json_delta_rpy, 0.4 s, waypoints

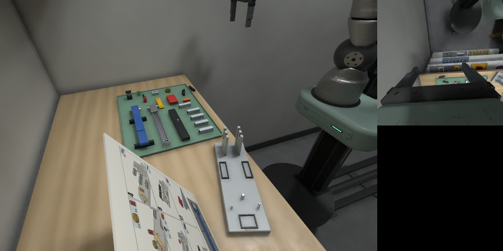R 273 -356 279, 0 0 -100, 0 100 0, 110. Camera 801 447 469, -26 -74 -62, -94 35 -2

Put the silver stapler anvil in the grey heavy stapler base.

{"arm": {"position": {"x": 17.5, "y": -1.0, "z": -9.0}, "grip": 0.50}}
